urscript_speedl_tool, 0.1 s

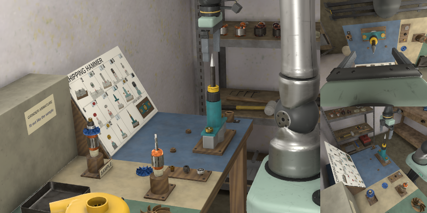R 135 443 1647, 0 100 0, -36 0 -93, 109. Camera 757, -2 35 94, 100 7 0

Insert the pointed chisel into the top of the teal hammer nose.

speedl(in_tool([-0.163, -0.004, -0.104, 0.00, 0.00, 0.00]), a=5)
rq_move(0)
